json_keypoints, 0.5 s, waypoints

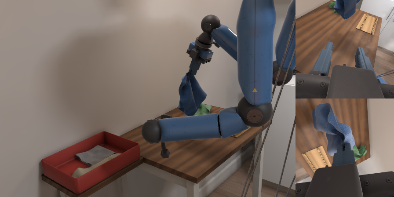R 483 -84 317, 41 -1 -91, 91 -1 41, 3. L 401 145 170, 34 -89 -31, -93 -36 0, 48. Base. Camera -375 1067 702, 66 -67 -33, -72 -69 -5
{"right": {"points": [434.1, -82.4, 426.1, 472.6, -83.5, 311.9, 493.3, -83.8, 321.2]}, "left": {"points": [359.5, 251.2, 207.4, 368.8, 132.6, 169.8, 432.5, 157.2, 170.0]}, "base": [0.0, 0.0, 0.000]}

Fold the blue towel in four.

{"right": {"points": [434.1, -82.5, 426.3, 473.7, -83.6, 312.6, 492.2, -83.9, 320.9]}, "left": {"points": [387.0, 233.3, 197.9, 386.2, 112.4, 167.1, 451.8, 131.3, 166.6]}, "base": [0.0, 0.2, 0.000]}
